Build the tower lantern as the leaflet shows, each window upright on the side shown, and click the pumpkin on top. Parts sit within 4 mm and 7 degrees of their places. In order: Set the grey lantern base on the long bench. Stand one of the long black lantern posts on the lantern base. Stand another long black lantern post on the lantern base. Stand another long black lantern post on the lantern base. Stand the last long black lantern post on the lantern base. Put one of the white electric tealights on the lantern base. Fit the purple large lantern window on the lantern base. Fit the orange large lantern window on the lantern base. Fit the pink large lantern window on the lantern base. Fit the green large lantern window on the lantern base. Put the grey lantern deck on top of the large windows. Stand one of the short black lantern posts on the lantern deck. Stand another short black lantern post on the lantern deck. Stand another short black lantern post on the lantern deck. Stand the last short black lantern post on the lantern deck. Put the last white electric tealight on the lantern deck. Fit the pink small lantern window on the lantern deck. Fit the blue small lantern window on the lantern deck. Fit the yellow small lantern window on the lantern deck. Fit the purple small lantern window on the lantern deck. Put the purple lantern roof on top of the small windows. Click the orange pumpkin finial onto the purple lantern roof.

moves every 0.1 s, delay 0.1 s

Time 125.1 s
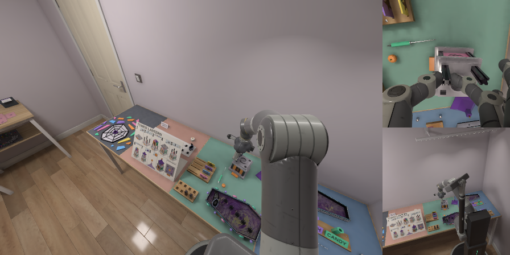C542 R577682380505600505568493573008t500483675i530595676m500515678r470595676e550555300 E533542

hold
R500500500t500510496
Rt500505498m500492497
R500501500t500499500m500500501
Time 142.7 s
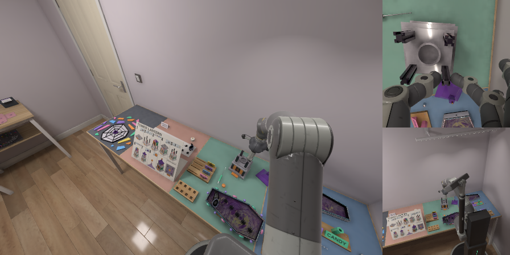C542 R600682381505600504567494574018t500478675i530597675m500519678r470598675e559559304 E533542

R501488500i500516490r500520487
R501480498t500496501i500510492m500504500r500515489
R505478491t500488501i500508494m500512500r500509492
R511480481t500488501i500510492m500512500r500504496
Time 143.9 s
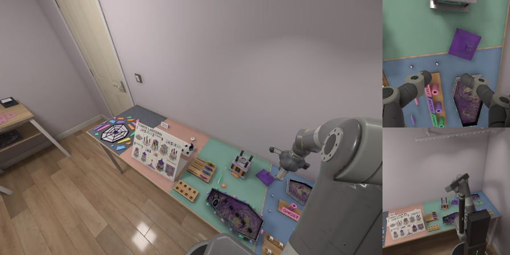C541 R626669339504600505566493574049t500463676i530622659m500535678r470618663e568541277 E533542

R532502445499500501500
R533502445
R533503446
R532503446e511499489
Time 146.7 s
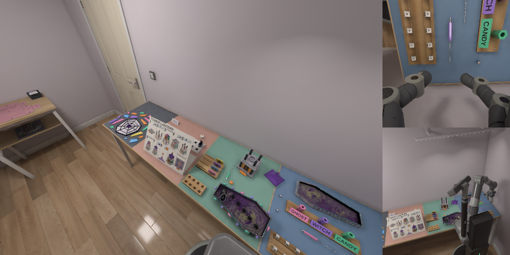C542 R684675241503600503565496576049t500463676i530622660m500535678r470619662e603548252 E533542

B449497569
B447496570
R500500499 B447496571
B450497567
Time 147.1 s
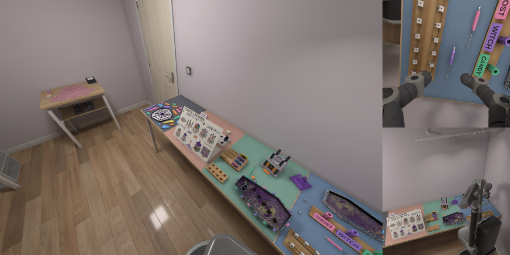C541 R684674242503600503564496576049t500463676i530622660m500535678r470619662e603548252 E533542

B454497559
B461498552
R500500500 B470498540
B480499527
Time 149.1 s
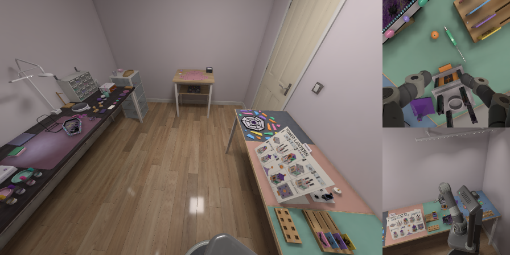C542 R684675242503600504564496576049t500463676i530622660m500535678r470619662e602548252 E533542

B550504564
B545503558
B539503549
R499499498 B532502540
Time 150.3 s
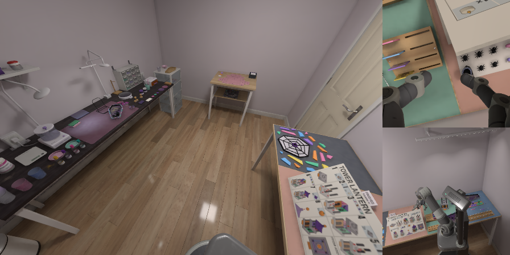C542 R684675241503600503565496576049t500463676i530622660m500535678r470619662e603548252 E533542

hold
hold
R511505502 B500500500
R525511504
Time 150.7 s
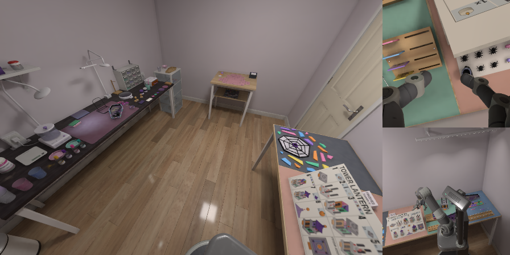C541 R686675242503600503565496576049t500463676i530622660m500535678r470619662e605549253 E533542

R541517506
R552521507
R557524507
R558525508
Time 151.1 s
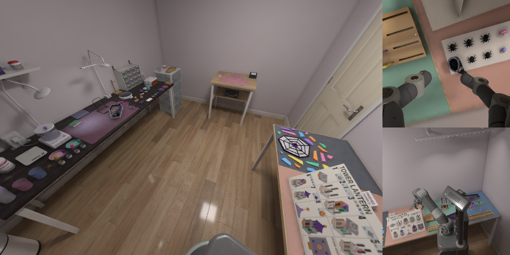C542 R704683244502600503565496576049t500463676i530622660m500535678r470619662e616560254 E533542

R555525507
R551524507
R545523507
R539523505
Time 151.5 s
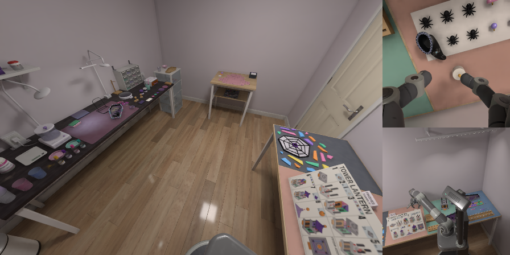C542 R729695248501600503565497576049t500463676i530622660m500535678r470619662e637590253 E533542

R531523504
R519521502500499498500
R508516501
R503507501
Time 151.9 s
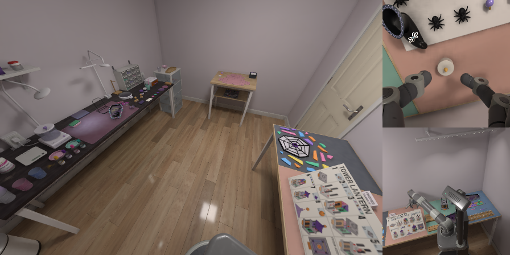C542 R738704249502600503564496576049t500463676i530622660m500535678r470619662e642606250 E533542

R501502500
hold
hold
hold
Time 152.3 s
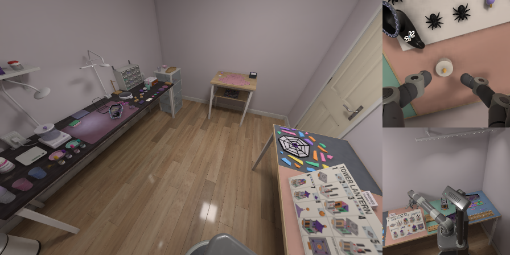C541 R739705249503600503564496576049t500463676i530622660m500535678r470619662e642606250 E533542

hold
R499500499
hold
hold
R500499500
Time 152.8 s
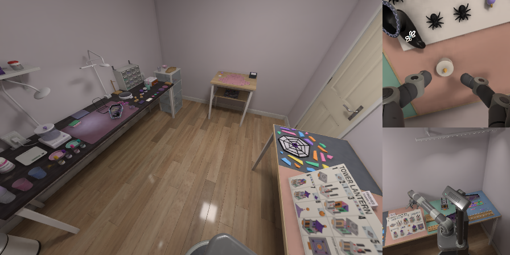C541 R739705249503600503564496576049t500463676i530622660m500535678r470619662e642606250 E533542

E492500
E474501
E449503
E421505
E394506
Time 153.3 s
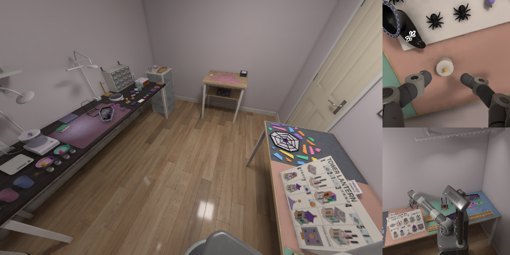C542 R734704281503600504553496584049t500463676i530622660m500535678r470619662e639605270 E526542

E371508
E353509
E340509
E333509
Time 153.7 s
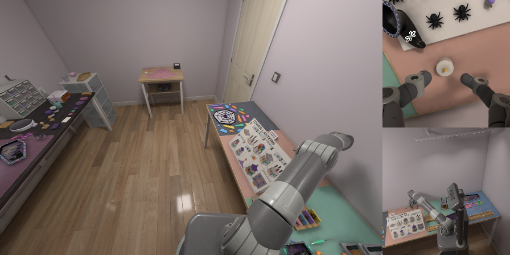C544 R671704400500600504499496600049t500463676i530622660m500535678r470619662e597605339 E493544

E334509
E340509
E353509
E371508
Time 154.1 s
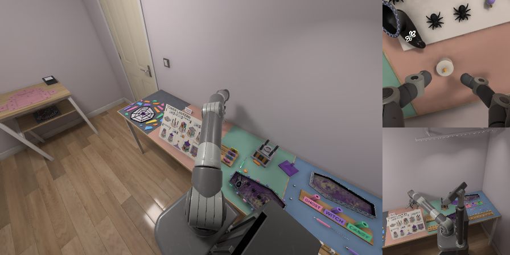C546 R516703472497600503433496574049t500463676i530622660m500535678r470619662e501604377 E451546

E394506
E421505
E451503
hold
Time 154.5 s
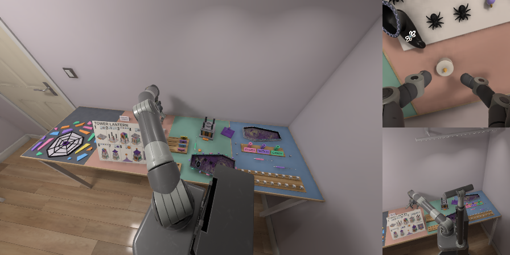C548 R409703455496600502407496537049t500463676i530622660m500535678r470619662e438604363 E425548

hold
hold
hold
hold
hold
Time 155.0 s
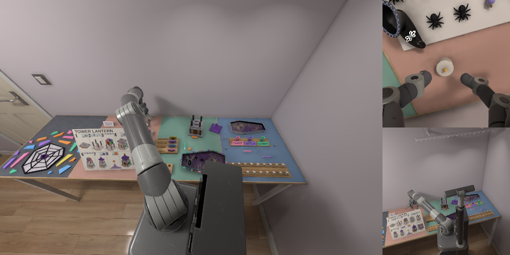C548 R397703450496600502405496532049t500463676i530622660m500535678r470619662e431604360 E422548

R500510499
R500520499t500505500i500503497m500495500
R501523499m500494500
R500519500t500506500
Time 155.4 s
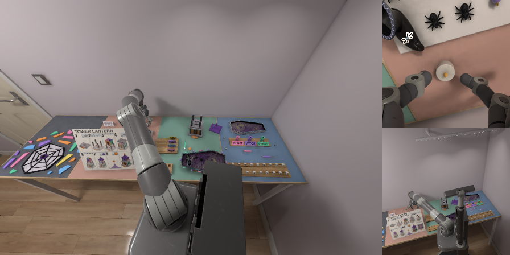C548 R398710449496600501405496532043t500466676i530621660m500532678r470619662e431607360 E422548

R500511499t500506500m500494500
R500504500t500505500m500494500
R500501500t500505500m500494500
Rt500501499m500498499
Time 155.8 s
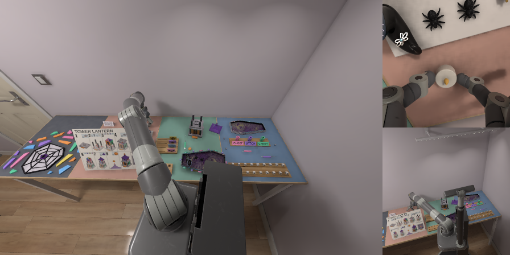C548 R397712450496600502405496532033t500471676i530621660m500527679r470619662e431609361 E422548

Rt500504498i500502498m500493497r500504496
R500498500t500508497i500498501m500487495r500501500
R501487499499501500500t500510497i500494505m500485495r500496503
R505475499500502500500i500493505r500494505
R520464497500506500500i500494504r500492506
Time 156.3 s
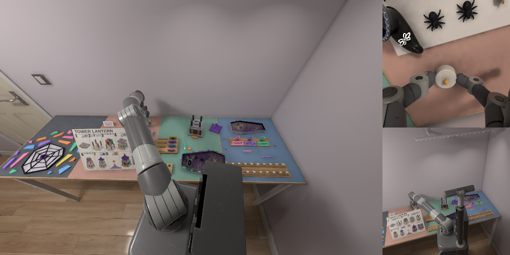C548 R399707449496600502406496534031t500471675i530614666m500525677r470616665e431605360 E422548

R536458494500511500500i500496503r500492505
R548460493500514500500i500499501r500494504e512451487
R555465492499516500500r500494503e514457487
R557470492499517500500r500493504
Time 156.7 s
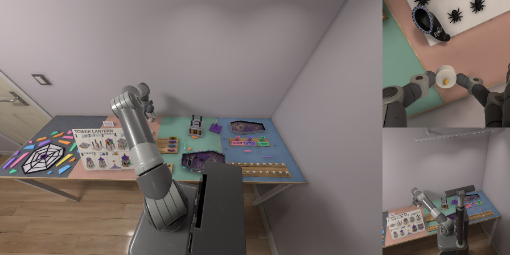C548 R418690447496600503415495552031t500471675i530608670m500525677r470607670e436584355 E422548

R559473492499518500500
R560476491499518499500r500493504
R561477491499518499500
R560478491499518500500
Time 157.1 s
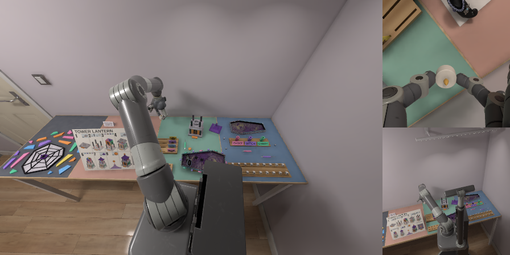C548 R444679443496600503432495573031t500471675i530608670m500525677r470600675e445570350 E422548

R561479491500519499500
R561481491500519499500
R561483491499518500500
R563486491499518500500
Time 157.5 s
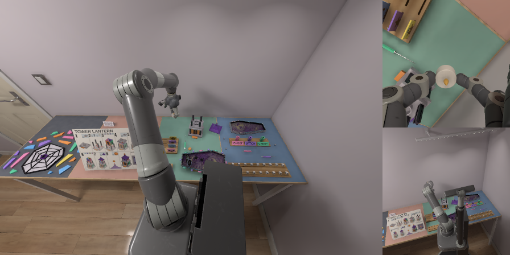C548 R472671439497600504456495590031t500471675i530608670m500525677r470598675e455562348 E422548

R563490491499519500500e516496501
R562497491499519500500
R560505491500518499500
R549518493500515499500
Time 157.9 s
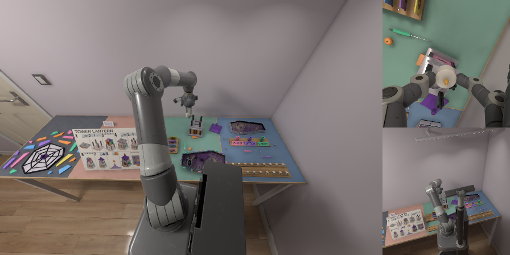C548 R500669435498600504484495599031t500471675i530608670m500525677r470598675e463561349 E422548

R535527495500511499500
R517528497
R505523499500501500500
R501512499
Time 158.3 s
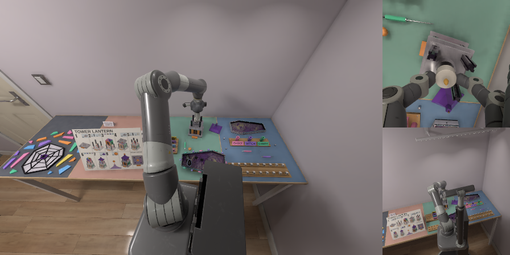C548 R510681433499600504494496600031t500471675i530608670m500525677r470598675e467567354 E422548

hold
hold
hold
hold
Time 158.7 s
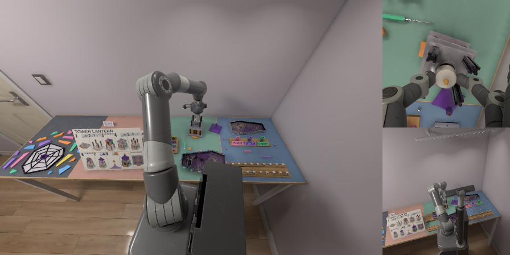C548 R510681433499600504494496600031t500471675i530608670m500525677r470598675e467567354 E422548

R500501501
R500502501
R500504500
R500505500
R500505499
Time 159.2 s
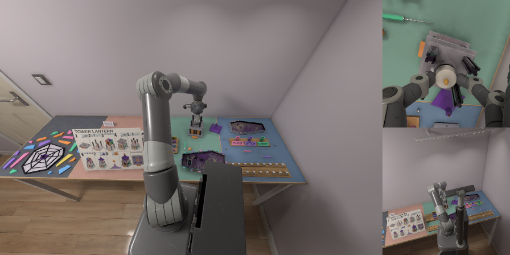C548 R510683434499600504494496600031t500471675i530608670m500525677r470598675e467568355 E422548

R500505500
R500505500
hold
hold
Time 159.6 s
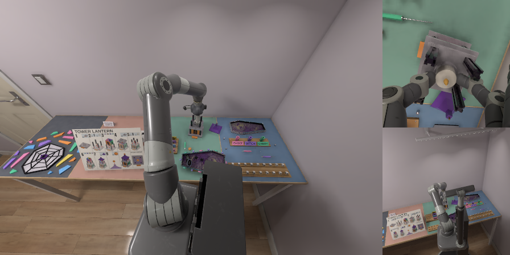C548 R510685434499600504494496600031t500471675i530608670m500525677r470598675e467569356 E422548

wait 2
Rt500505499m500492498
Rt500501500m500499500
Rt500499500m500501500
Rt500497500m500503500
R500499500t500496500m500503500
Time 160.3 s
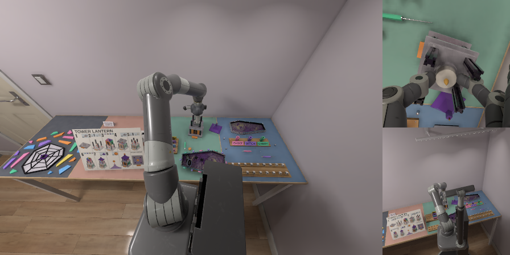C548 R510685434499600504494496600034t500470676i530608670m500527678r470598675e467568356 E422548

Rt500493500i500504497m500507500r500506497
R500498500i500508494r500515491
R500496499i500508494r500520487
R500486499i500509493r500518487
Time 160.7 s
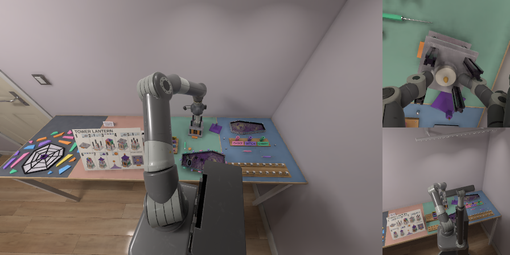C548 R510684434499600504494496600046t500464676i530613667m500534678r470607671e467568355 E422548

R499475499t500504500i500510491m500496500r500514489
R493467493t500512500m500488500
R485468483500501500500
R473480469501502500500t500512500m500488500
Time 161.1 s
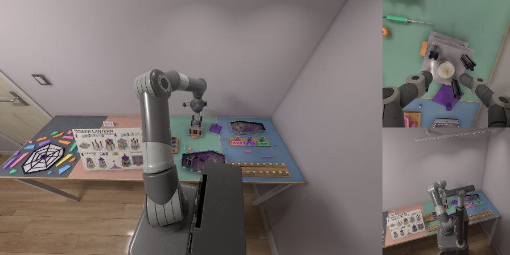C548 R507673431499600505494495600036t500469676i530623658m500528678r470624658e464560348 E422548

R462494458501502500500t500502499m500498499
R457506453500502499500t500505499i500498502m500493498r500498501e475475462
R457514452500502499500t500502500i500501500m500499500r500500499e477480465
R457519452500502500500t500504499i500499502m500494499r500499500e481483467
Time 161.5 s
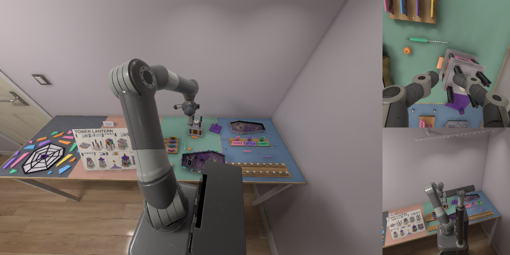C548 R491672413500600507497493600021t500476675i530624657m500520677r470623658e455548331 E422548

R458521453500502500500t500506498i500494505m500491497r500494505
R459525453500502500500t500499500i500499500m500501500r500502499
R460527455500502500500t500502500i500501499m500498500r500500501
R465530461500501500500t500500502i500507494m500503503r500504497
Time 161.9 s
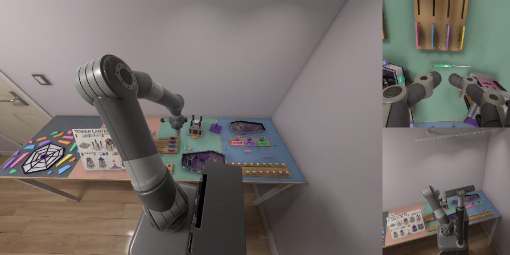C548 R473682392500600508500492600013t500479674i530618663m500515676r470622659e449543319 E422548

R471533468500501500500t500500501i500506495m500499500r500501499
R483530481t500504499i500501499m500493498r500498502
R493523492t500501500i500502498m500499500r500501499
R499512498500500501500i500502498m500503501
